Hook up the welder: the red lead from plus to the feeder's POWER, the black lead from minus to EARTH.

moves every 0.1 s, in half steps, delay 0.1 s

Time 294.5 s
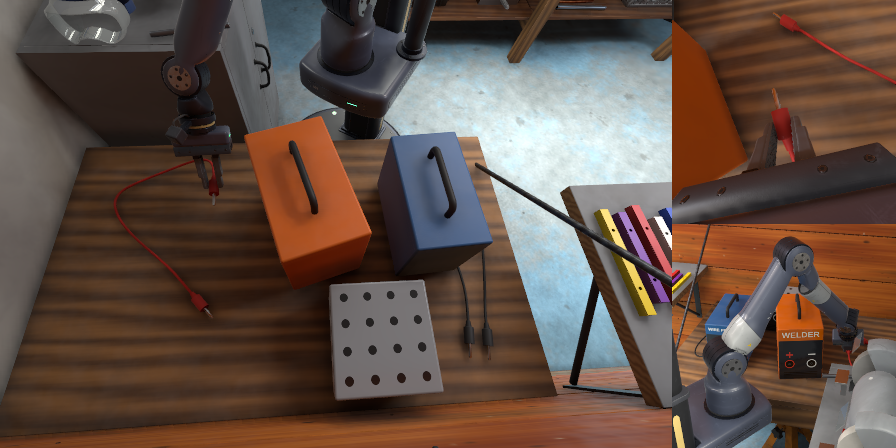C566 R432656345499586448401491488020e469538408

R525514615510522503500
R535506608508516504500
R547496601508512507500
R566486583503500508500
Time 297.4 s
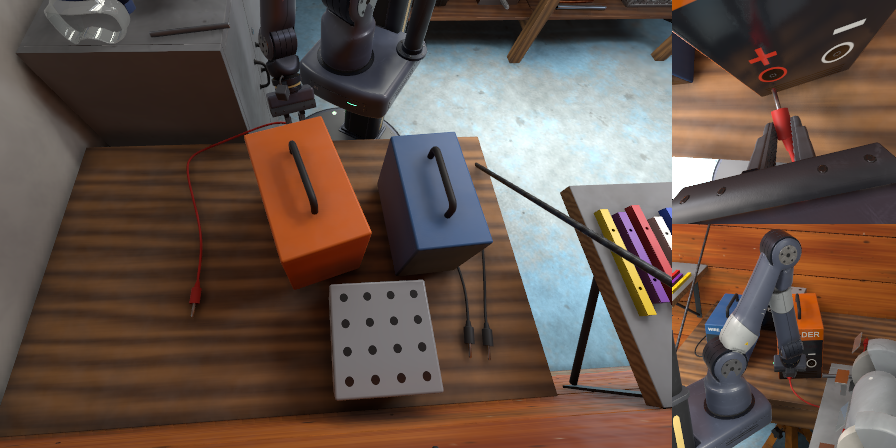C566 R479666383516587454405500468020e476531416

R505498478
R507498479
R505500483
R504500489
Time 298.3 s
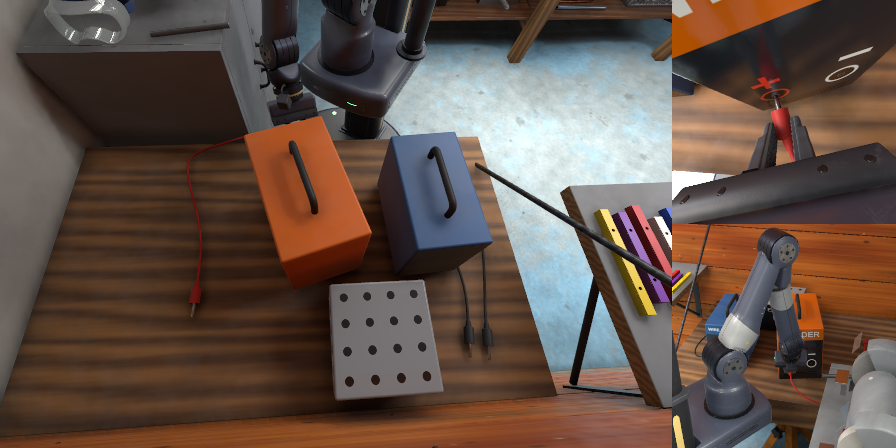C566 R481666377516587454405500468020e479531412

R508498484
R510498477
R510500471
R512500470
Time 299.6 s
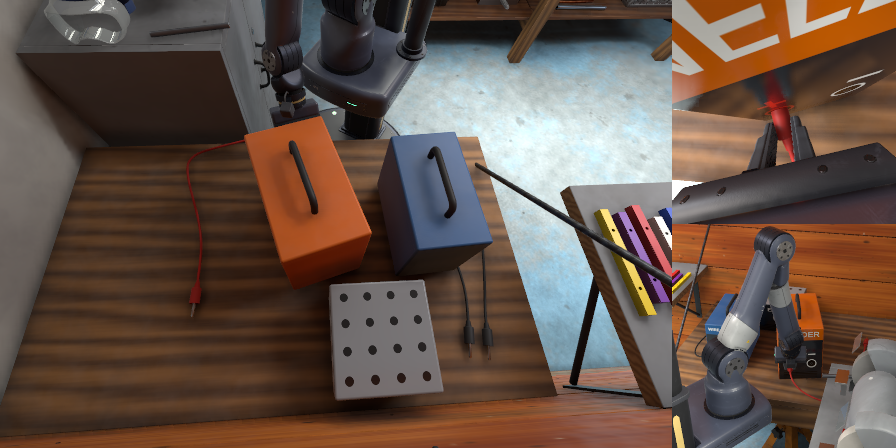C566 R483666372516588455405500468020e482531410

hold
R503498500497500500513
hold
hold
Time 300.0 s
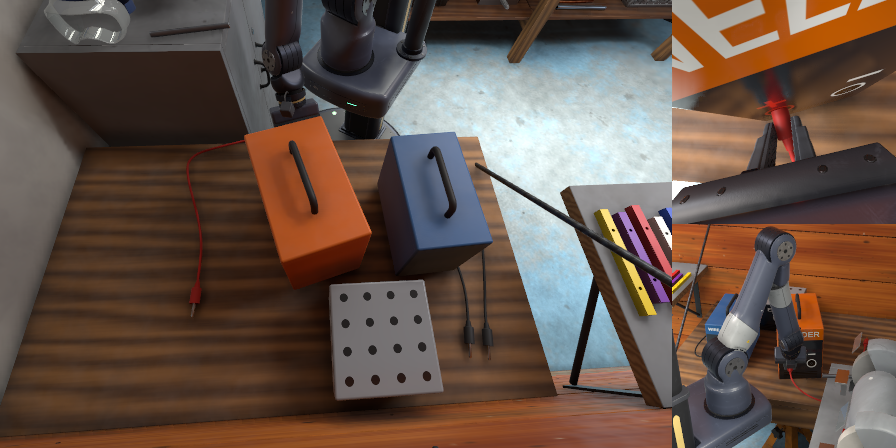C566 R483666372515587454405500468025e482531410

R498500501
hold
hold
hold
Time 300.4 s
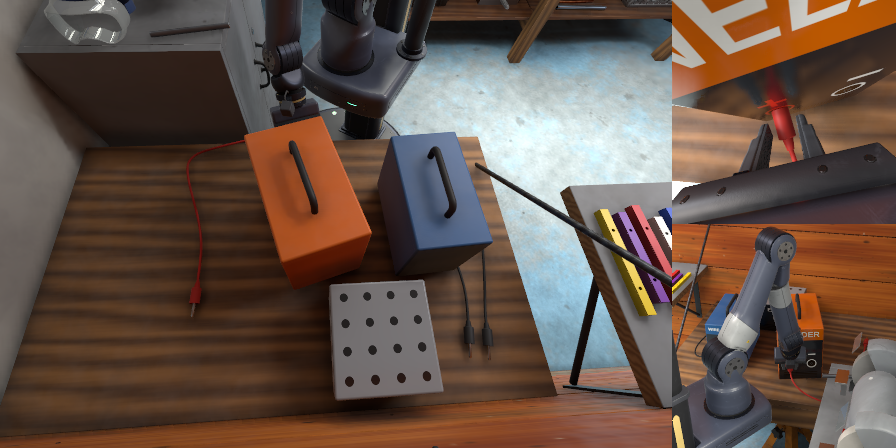C566 R483666372516587454405500468033e481531410

R498492507
R492480516
R483466524502500499500
R472454525502502499497
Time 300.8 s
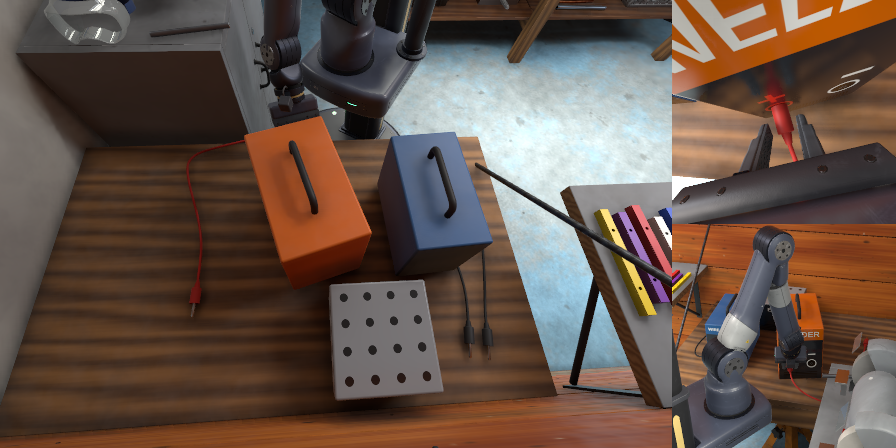C566 R481664374516587453405500468033e482530412

R458444521500504500500
R446440512500506500500
R429440498502506499500
R415440483500508497500
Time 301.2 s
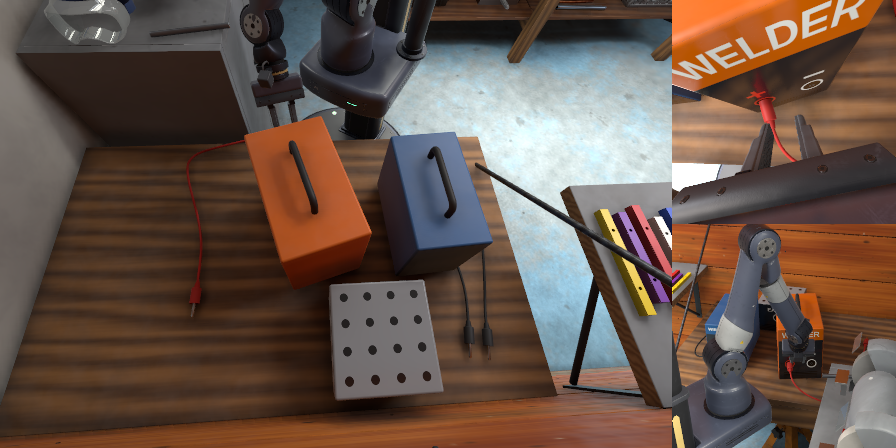C566 R471651377514587453404500471030e487523427

R410446467500510497500
R409454450502510499500
R409466434502512499500
R415480422502512499500
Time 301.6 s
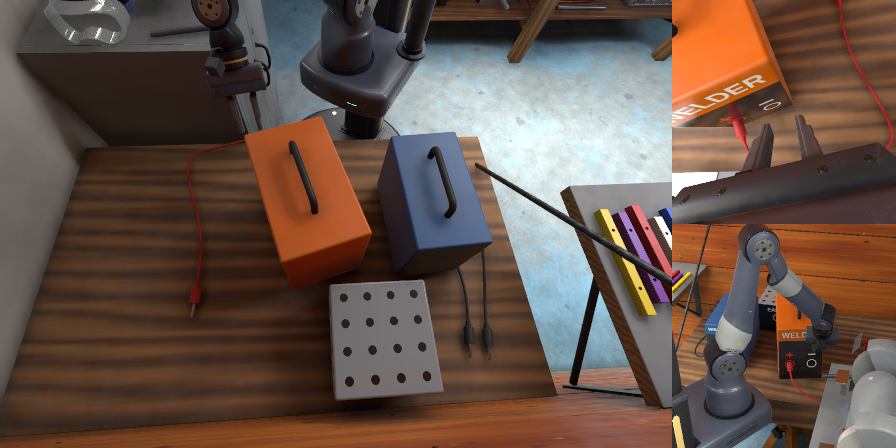C566 R451640369513587452402502478030e487522430

R426494410503512500500
R436508400501512502500
R451518396501512502500
R458526393503510500500
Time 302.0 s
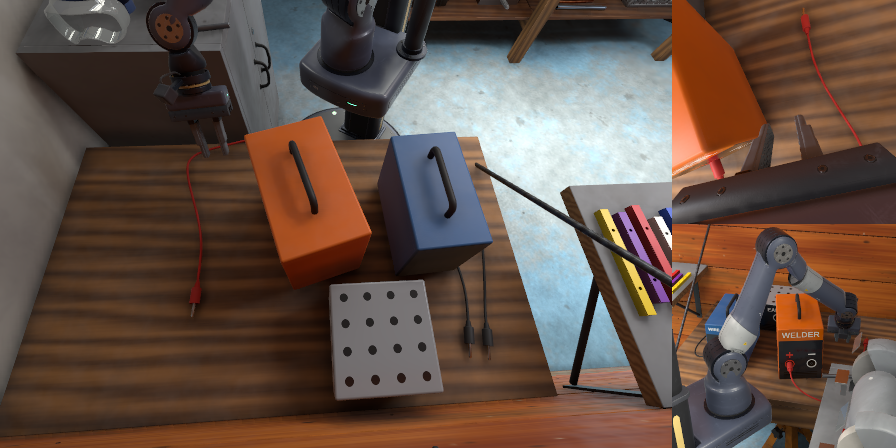C566 R436640349509588453401503487030e478528420

R467530391504510502500
R472534392502508503500
R477534391502506503500
R480536391502506503500
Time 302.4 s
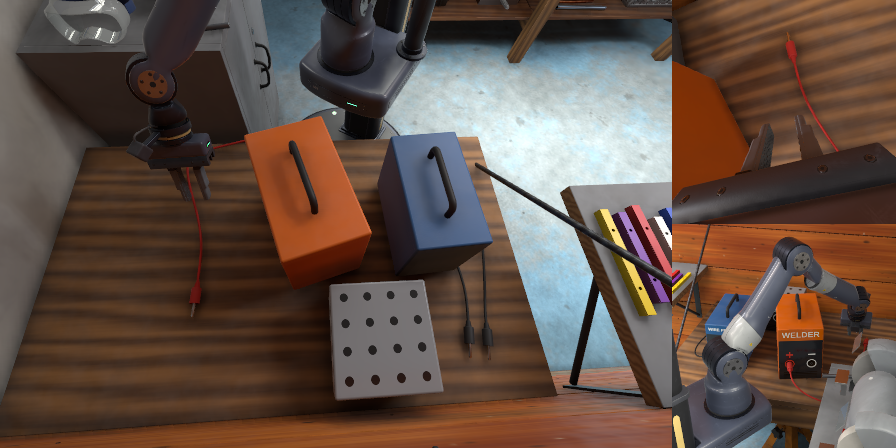C566 R429647325505589455400502493030e470540404

R482536391502506503500
R483536396501504502500
R484540400501504502500
R487546410502504503500
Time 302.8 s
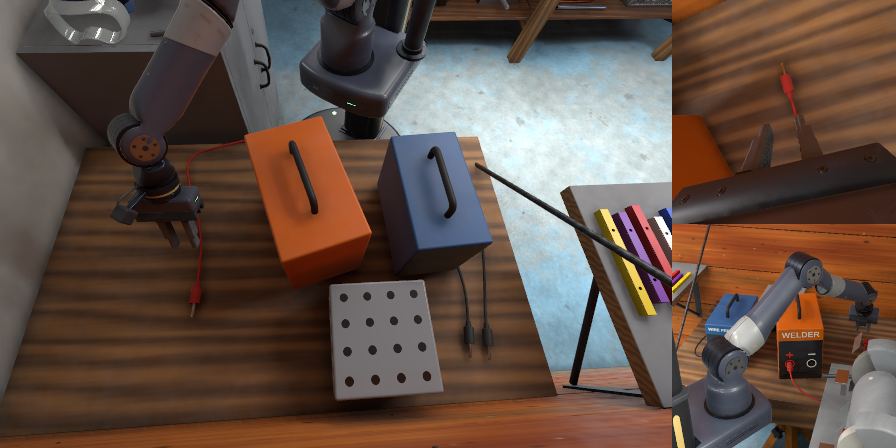C566 R424655302502590457400501497030e466556388

R491550425
R493550447
R496540470
R498528488
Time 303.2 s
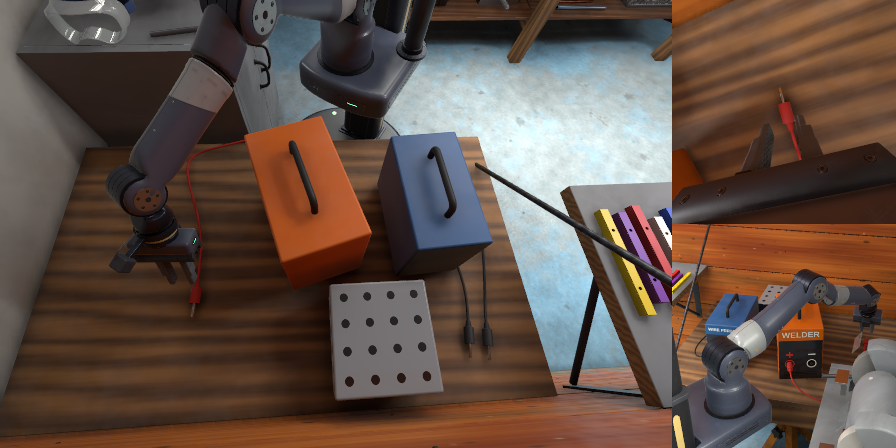C566 R422666287501591458400500498030e464575378

R499512498
hold
hold
hold
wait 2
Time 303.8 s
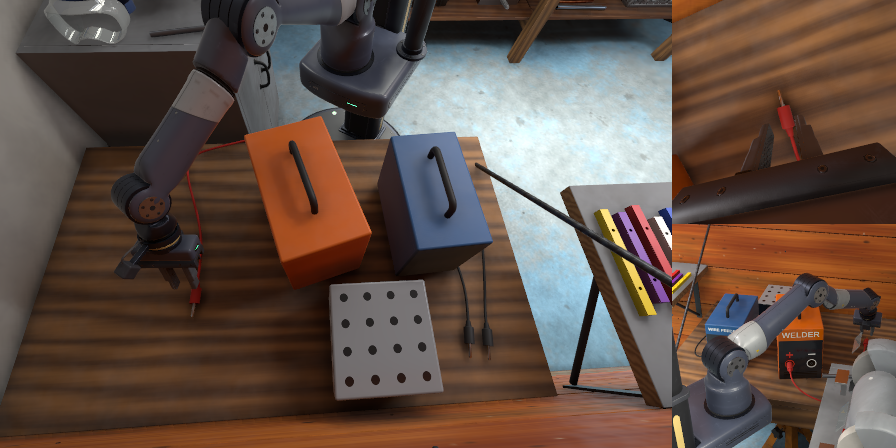C566 R422669287501591458400500498030e464579376

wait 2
R500510497
R501524492
R501540489
R500546490
R501546494
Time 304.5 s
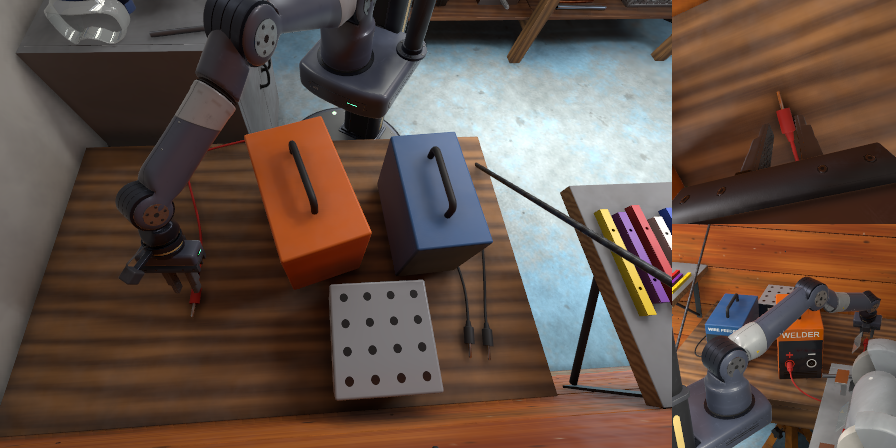C566 R422674285501591458400500498030e463585375

R502538499
R501524502
R498514501
hold
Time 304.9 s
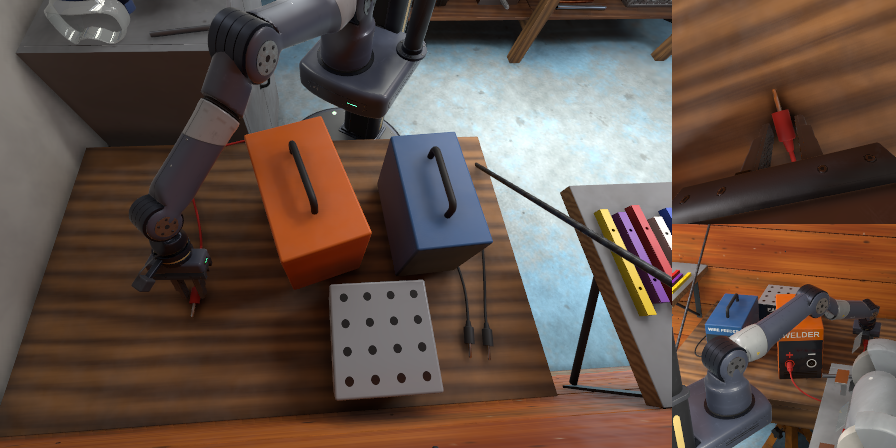C566 R422682284501591458400500498030e463591373

R501500502
hold
R501498502500500500470
hold
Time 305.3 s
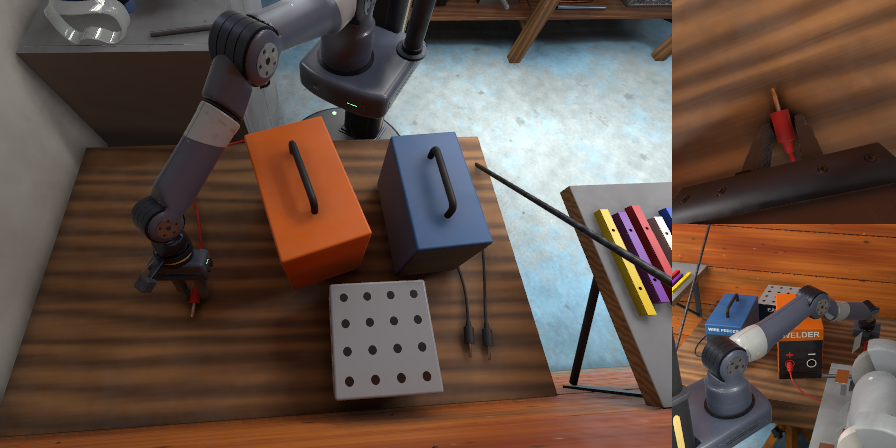C566 R422683284501591458400500498030e463592373

hold
hold
hold
hold
hold
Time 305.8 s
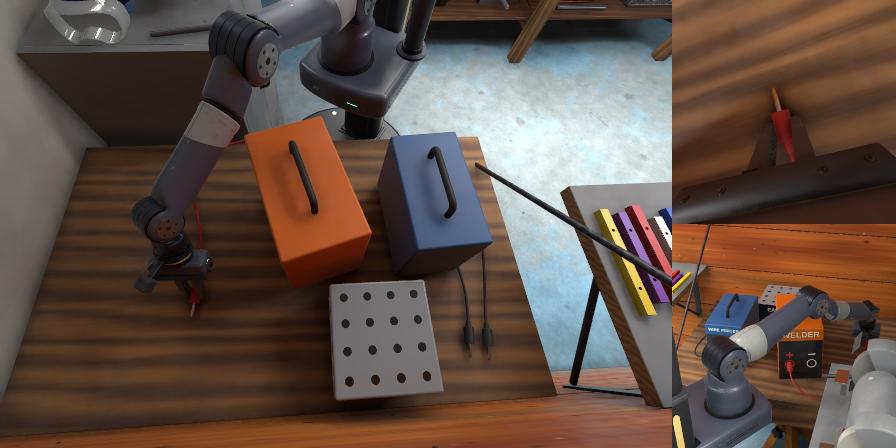C566 R422683284501591458400500498020e463592373

hold
R501484504
R502466512
R501440530502504499500
R504426550506510498500
R505418570508516497500
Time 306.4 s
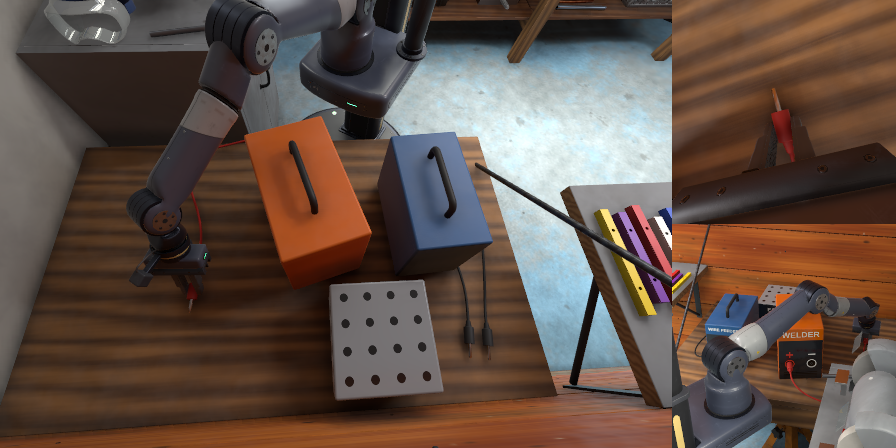C566 R422677287501591458400500499020e463584375

R506424585509518498500
R506426595509520498500
R509434598509522498500
R507438605509524498500
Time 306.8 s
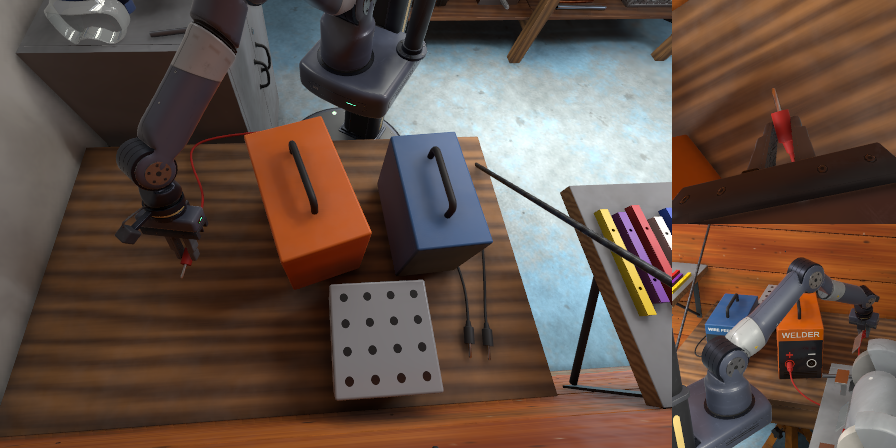C566 R424661303497593463401501512020e467561385

R508444609507526499500
R509452611507528499500
R510460615507530499500
R514468617507532499500
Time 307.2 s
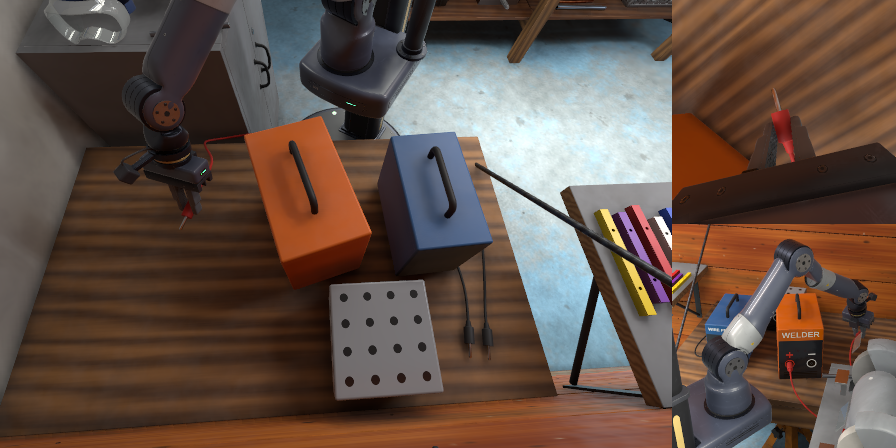C566 R425648326491595469405501531020e473542399

R519474617508532501500
R527482614510532500500
R537486614510532500500
R550490608510528500500
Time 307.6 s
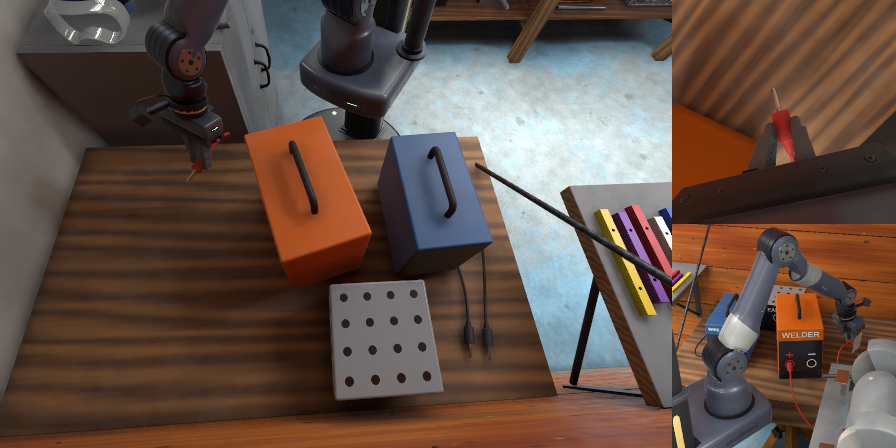C566 R430643351485596477415499552020e480530413

R565494601510524500500
R581496589508518501500
R594496576510512503500
R601496563510502503500
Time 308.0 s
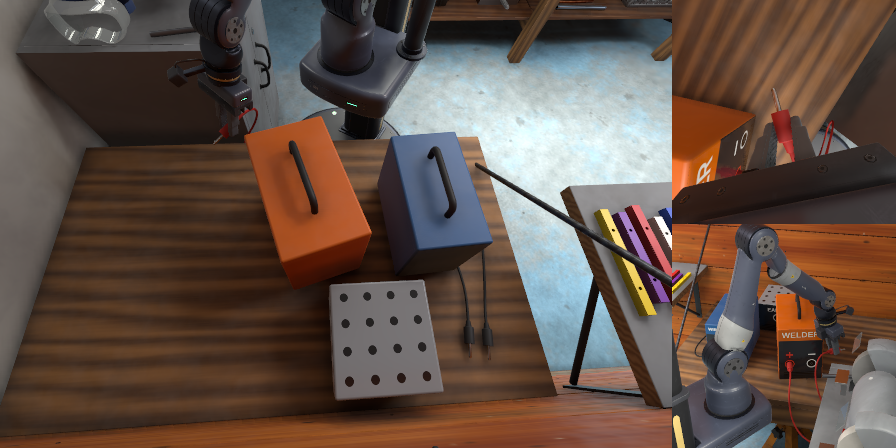C566 R444641372481597485425495566020e492522426

R609498554508496504500
R612500544505490503500
R611500534505482503500
R610502525504474505500
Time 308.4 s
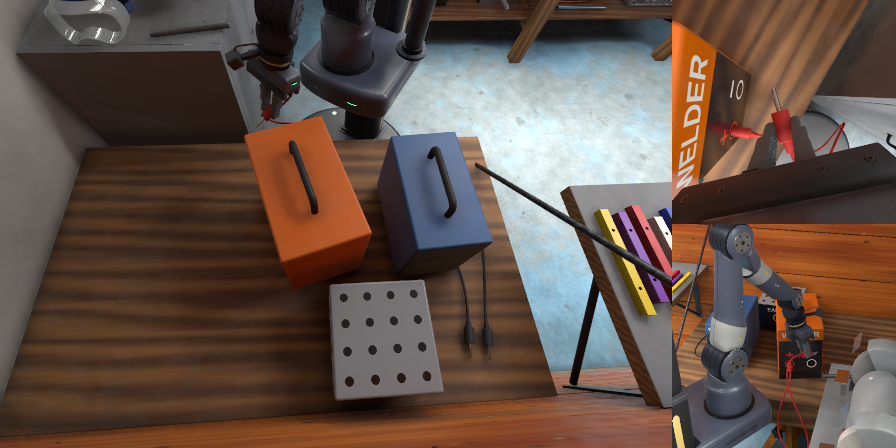C566 R467640384478597490424489564020e505518438

R609504521505470506500
R607508512505466506500
R605510506505462506500
R601512501505460509500
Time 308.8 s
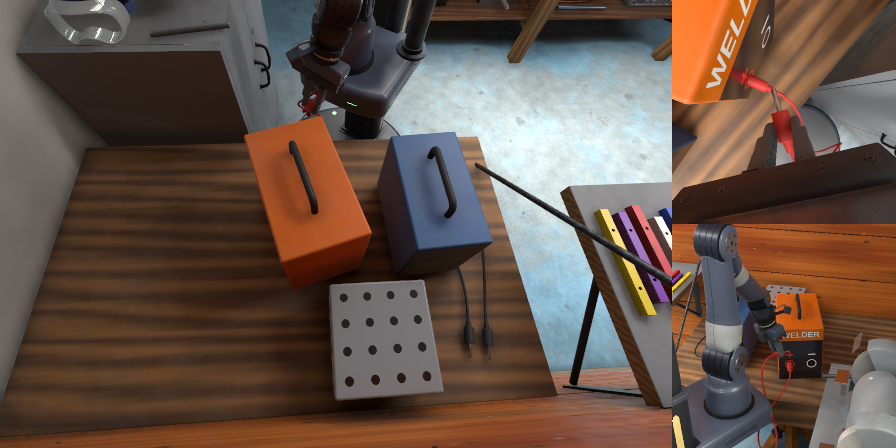C566 R491641388475596488413483546020e510517446

R601516499506460511500
R599520493504460512500
R604524489504460515500
R604530486502464519500
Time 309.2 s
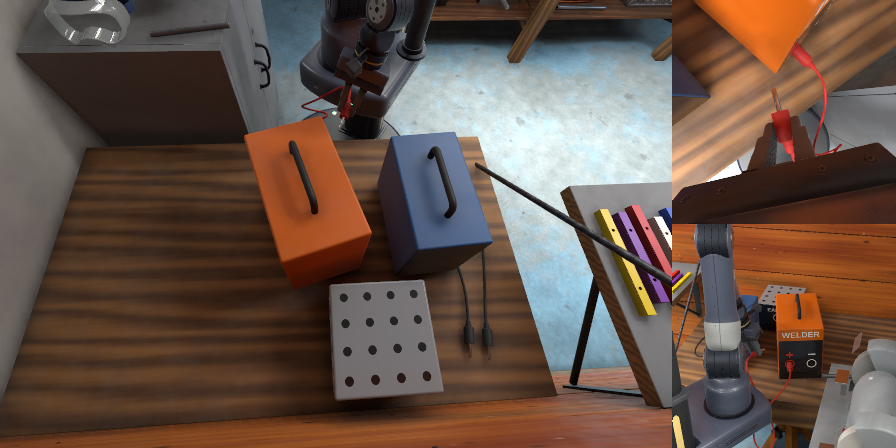C566 R512645388471594484405474519020e514517440

R601536486499468521500
R598542491493470523500
R593548498490472526500
R580558508487472528500
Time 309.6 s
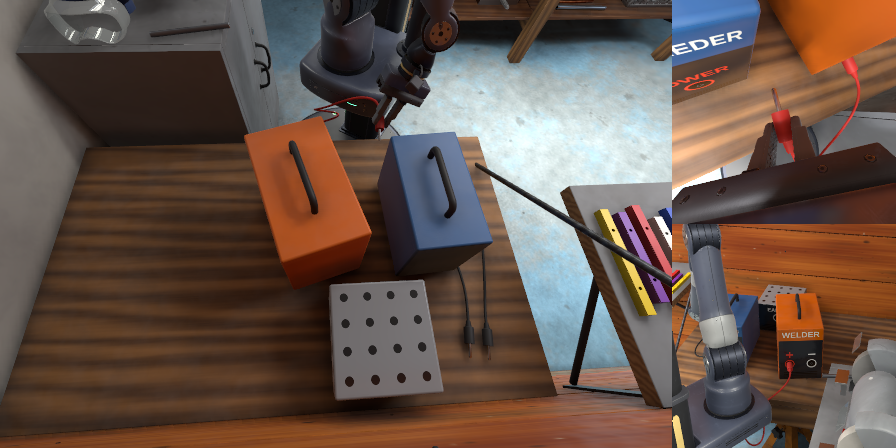C566 R534652386460588474409458496020e533523426

R567562513482474529500
R549556507477480523500
R533546497478486517500
R517528486487496506500
